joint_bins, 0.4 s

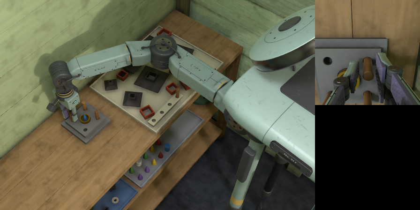R joints 2 95 -92 69 -85 90 -29, 761 343 819, 1 0 -100, 100 10 1, 25. Torso joints 613. Base. Camera -179 793 2247, 42 -41 -81, -70 -71 -1

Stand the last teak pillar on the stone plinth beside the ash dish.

128 134 132 126 132 134 127 52 128 128 128 128
